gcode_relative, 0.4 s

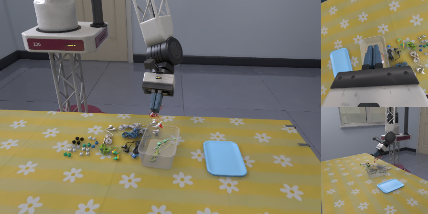R 631 521 173, 74 -11 -67, -15 -99 0, 1. Camera 1315 559 558, -87 -3 -49, -4 100 2

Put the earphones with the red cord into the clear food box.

G91 G1 X7.5 Y24.1 Z-2.0 A-0.3 B-0.8 C1.0 S0.0
